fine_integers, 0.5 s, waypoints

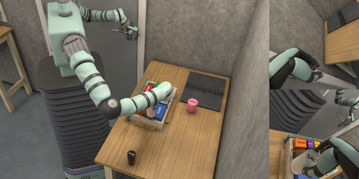R 358 -333 159, -1 -1 -100, -15 99 -1, 29, tips 13 10 104, 12 67 105, 6 37 53. L 408 237 220, 0 0 -100, -100 0 0, 13, tips 13 -26 105, 18 -52 106, 3 -52 105. Base. Camera 24 -1218 1136, 19 71 -68, 97 -25 1
35787,-33318,15914,2425,-31252,119,2879,1285,1038,10447,1208,6670,10546,560,3683,5331,40837,23672,21975,-22199,22186,41,1340,1320,-2599,10472,1806,-5204,10573,312,-5195,10509,0,0,0

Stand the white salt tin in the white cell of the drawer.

40648,-22202,15858,2363,-31294,26,1424,1186,2539,10247,1363,5201,10325,560,3783,5231,40880,23704,21945,-22208,22202,35,1356,1324,-2608,10472,1799,-5130,10574,313,-5199,10506,5,-2,-1
